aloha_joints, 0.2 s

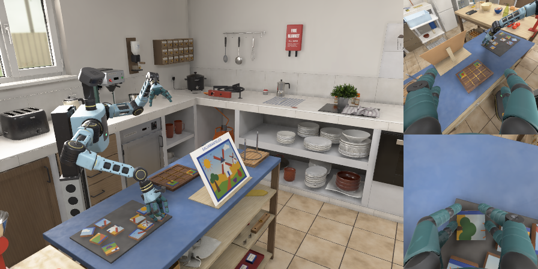R joints 79 102 -103 104 -114 45 -45, 408 -575 32, 39 -23 -89, -50 -87 0, 27, tips 19 -23 130, 19 20 129, -19 33 131, -19 -33 131. L joints 76 39 -30 100 -73 90 -115, 465 84 436, 15 -80 -58, -99 -9 -13, 112, tips 19 66 131, 19 -66 131, -19 -66 131, -19 66 131. Torso joints 727. Base. Camera 389 -1820 848, 17 93 -32, 98 -18 -2
[1.332, 0.682, -0.530, 1.748, -1.278, 1.563, -2.014, 1.00, 0.019, 0.066, 0.131, 0.019, -0.066, 0.131, -0.019, -0.066, 0.131, -0.019, 0.066, 0.131, 1.380, 1.773, -1.804, 1.816, -1.996, 0.783, -0.789, 0.24, 0.019, -0.023, 0.130, 0.019, 0.020, 0.129, -0.019, 0.033, 0.131, -0.019, -0.033, 0.131, 0.727, 0.000, 0.000, 0.000]

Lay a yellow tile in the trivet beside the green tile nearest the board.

[1.331, 0.683, -0.529, 1.750, -1.277, 1.563, -2.013, 1.00, 0.019, 0.066, 0.131, 0.019, -0.066, 0.131, -0.019, -0.066, 0.131, -0.019, 0.066, 0.131, 1.389, 1.791, -1.779, 1.833, -1.982, 0.813, -0.805, 0.21, 0.019, -0.022, 0.129, 0.019, 0.018, 0.128, -0.019, 0.020, 0.128, -0.019, -0.020, 0.128, 0.727, 0.000, 0.000, 0.000]
